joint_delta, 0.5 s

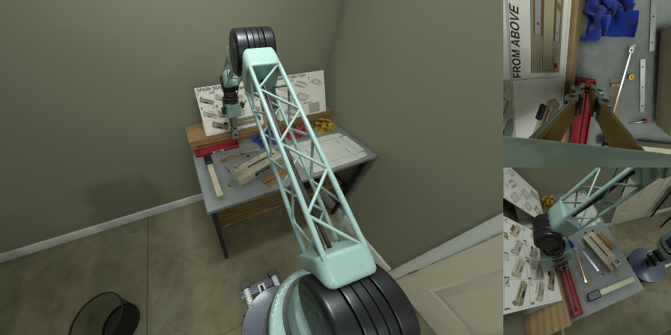R joints 5 62 63 -1 56 86, 1029 -85 91, -1 -2 -100, -100 0 1, 11. Torso joints 161. Camera 55 180 792, 65 -26 -71, -37 -93 0

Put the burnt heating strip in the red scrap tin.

R499512504507485496489
